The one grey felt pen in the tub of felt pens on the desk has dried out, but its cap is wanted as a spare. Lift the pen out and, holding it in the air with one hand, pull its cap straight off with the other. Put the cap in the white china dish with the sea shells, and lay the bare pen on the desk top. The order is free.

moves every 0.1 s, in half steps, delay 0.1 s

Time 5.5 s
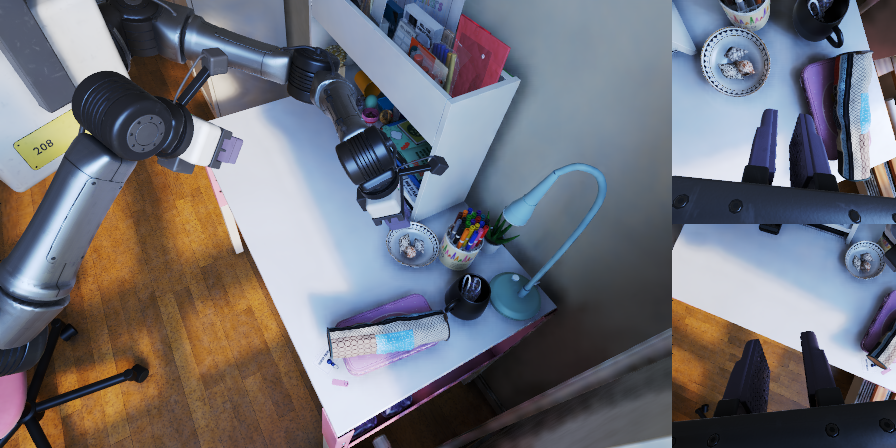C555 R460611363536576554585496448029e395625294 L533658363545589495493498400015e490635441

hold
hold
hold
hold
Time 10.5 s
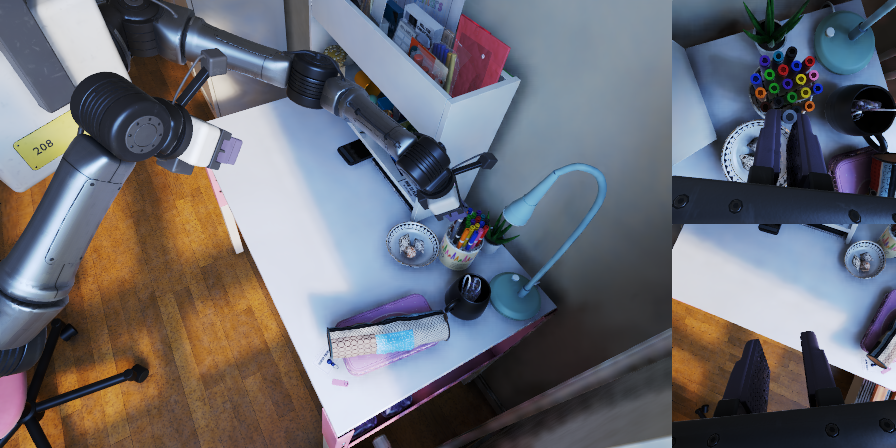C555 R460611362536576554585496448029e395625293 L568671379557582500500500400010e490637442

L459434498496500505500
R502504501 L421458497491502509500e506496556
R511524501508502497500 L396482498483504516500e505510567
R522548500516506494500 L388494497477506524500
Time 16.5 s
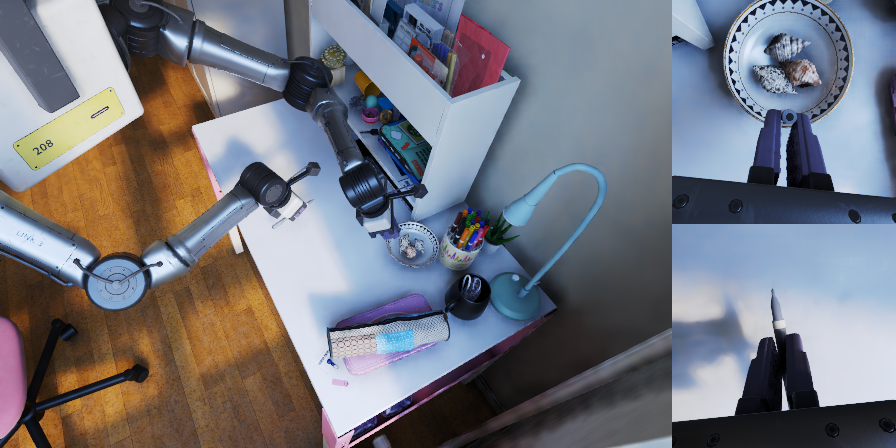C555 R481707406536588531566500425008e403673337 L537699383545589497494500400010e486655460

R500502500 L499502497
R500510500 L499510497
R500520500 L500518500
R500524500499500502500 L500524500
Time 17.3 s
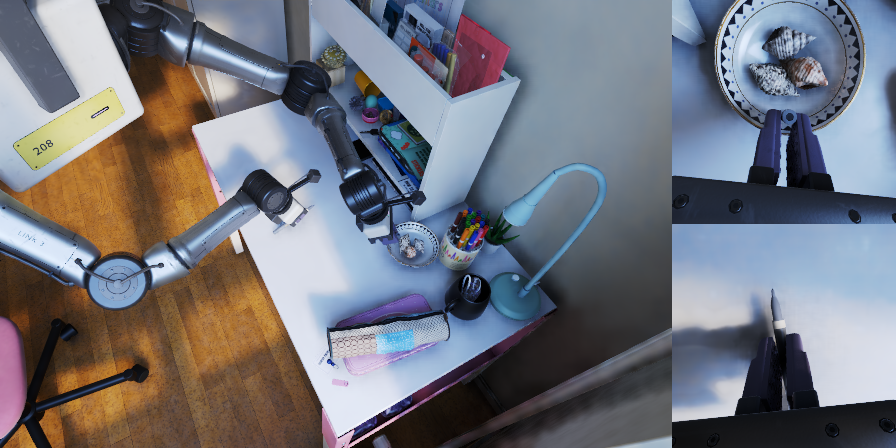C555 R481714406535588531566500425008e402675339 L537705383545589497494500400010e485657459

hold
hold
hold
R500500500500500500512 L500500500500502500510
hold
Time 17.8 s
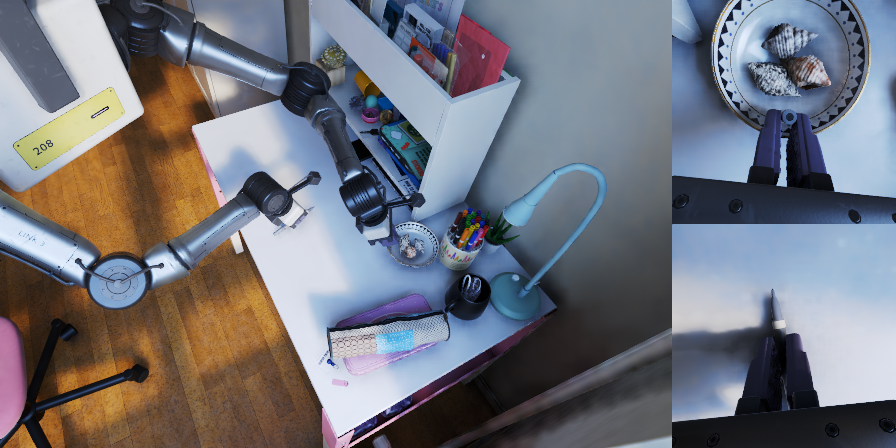C555 R481715406535588531566500425008e402675339 L537707383545589497494500400010e484658459

L500500500500500500500
hold
hold
hold
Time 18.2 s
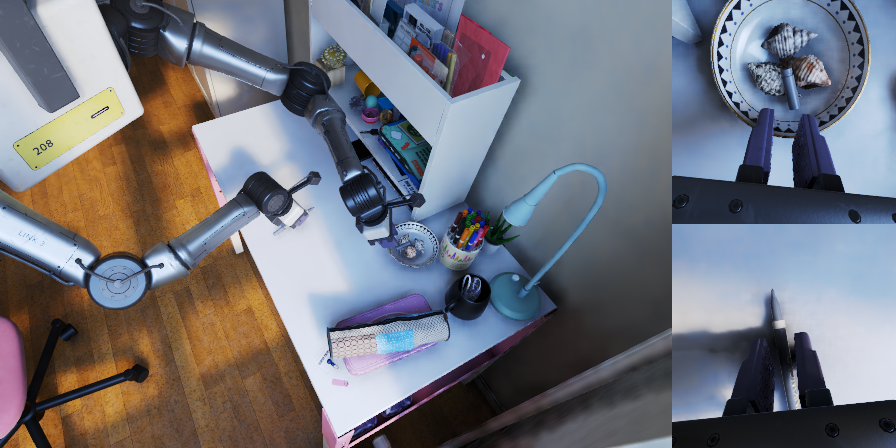C555 R481715406535588531566500425020e402675339 L537707383545589497493500400020e484658459

hold
hold
R496482498500500500540 L496482500500500500540
R492462494500500500540 L490462502500500500540
R488438488500500500540 L486438502500500500540
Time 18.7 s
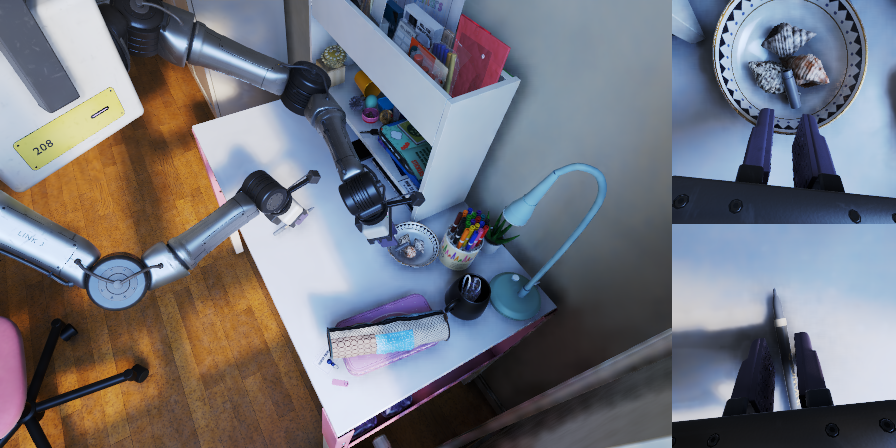C555 R480711405535588531566500425020e402674337 L536703383545589497493500400020e485656460

R486424484500500500540 L481424502500500500540
R485416486500500500540e504478473 L479416501500500500540
R484422488500500500540 L479420501500500500540
R487438489500500500540 L484436501500500500540
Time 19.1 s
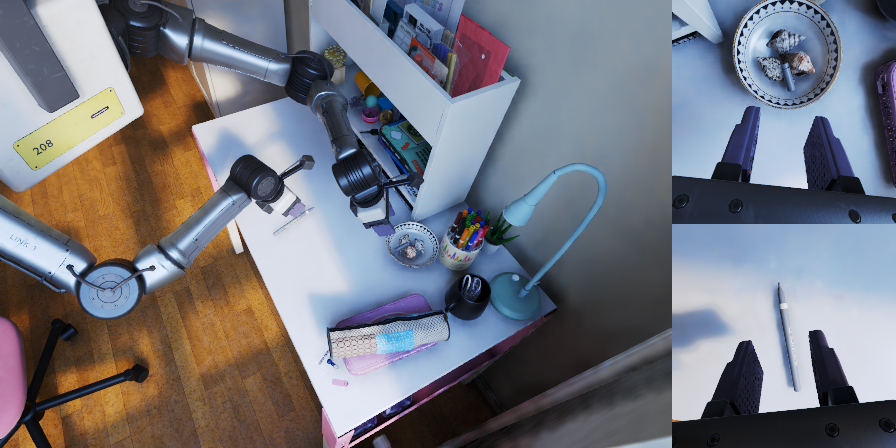C555 R477697403536588531566500425046e403671333 L532689383545589497493500400044e487652462

R491458491500500500540 L488458501502500501540
R495478496500500500534 L495478502502500501536
hold
hold
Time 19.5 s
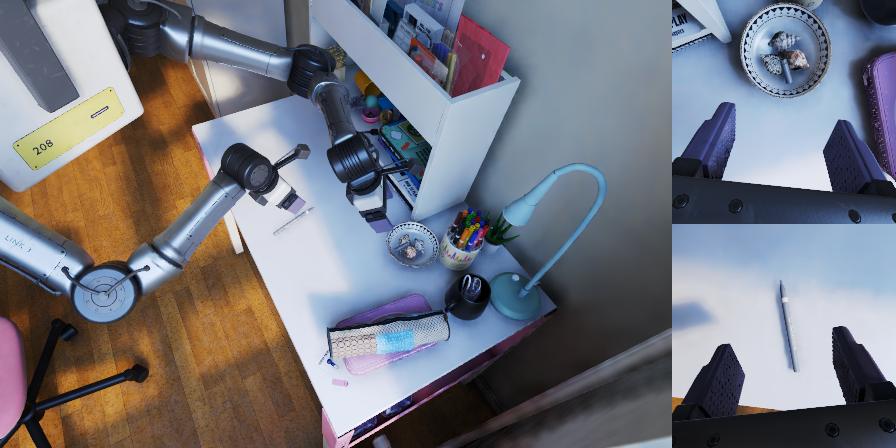C555 R476689401536588531566500425080e404668330 L530681383545589497493500400080e488648463

hold
R500500500
hold
hold
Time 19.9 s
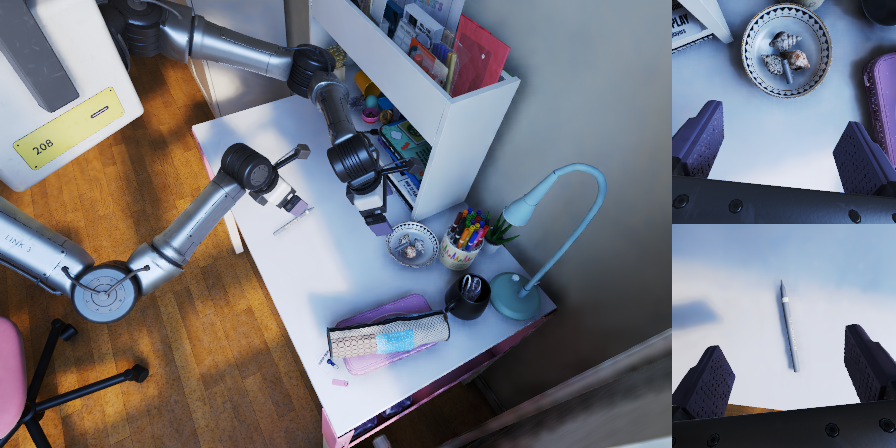C555 R476689401536588531566500425093e404668330 L530681384545589497493500400094e488648463

hold
hold
hold
hold
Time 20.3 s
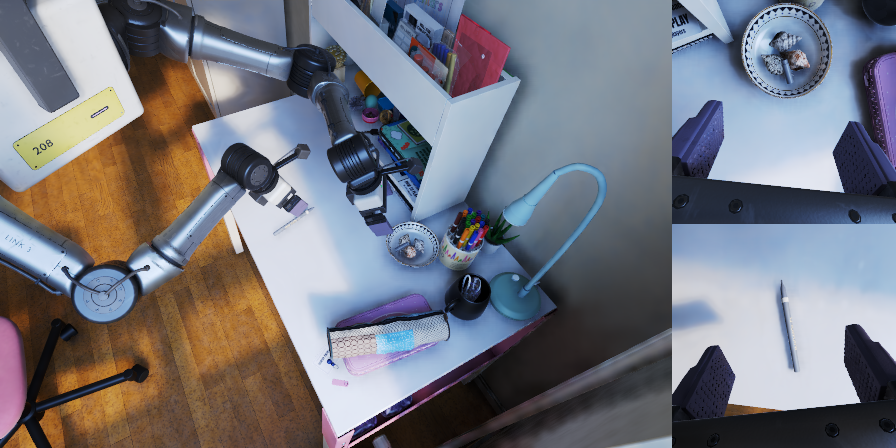C555 R476689401536588531566500425093e404668330 L530681384545589497493500400094e488648463

hold
hold
hold
hold
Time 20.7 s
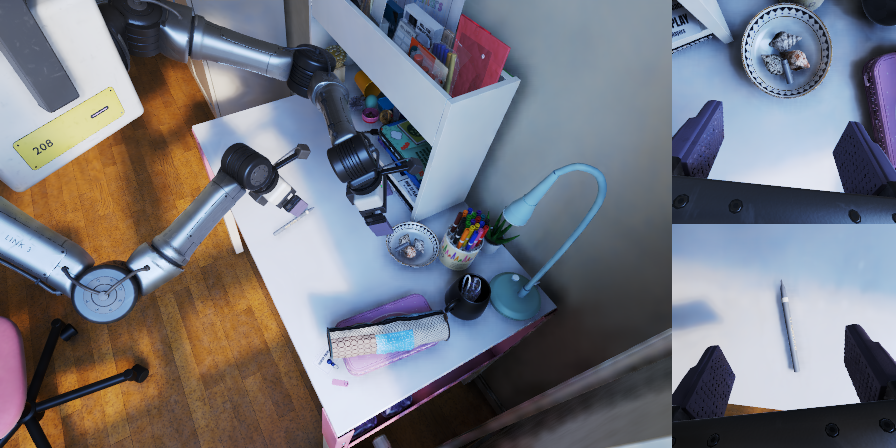C555 R476689401536588531566500425093e404668330 L530681384545589497493500400094e488648463

done
